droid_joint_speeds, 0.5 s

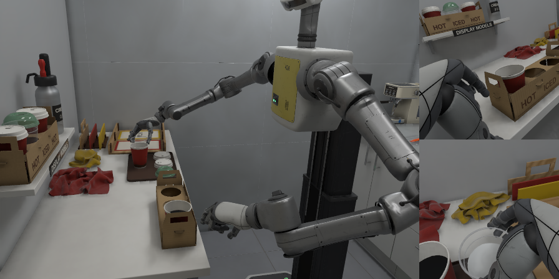R joints 15 68 -36 86 61 -18 64, 658 -528 957, 32 56 -77, 87 -49 0, 85, tips 11 3 134, 25 108 136, 7 100 136, -12 99 131. L joints -20 57 -12 106 -63 26 127, 429 321 963, 18 -50 -85, -87 33 -37, 47, tips 12 -8 134, 16 -94 136, 6 -47 81, -11 -36 72. Torso joints 878. Base. Camera 622 1126 1505, -19 -93 -31, -98 19 2

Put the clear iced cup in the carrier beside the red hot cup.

[-0.02, 0.08, 0.06, 0.11, -0.01, -0.06, 0.07, 0.38, 0.000, 0.010, -0.002, -0.001, -0.009, 0.002, 0.000, -0.011, 0.000, 0.000, 0.000, 0.000, 0.00, 0.00, 0.00, 0.00, 0.00, 0.00, 0.00, 0.55, 0.000, 0.000, 0.000, 0.000, 0.000, 0.000, 0.000, 0.000, 0.000, 0.000, 0.000, 0.000, 0.000, 0.000, 0.000, 0.000]
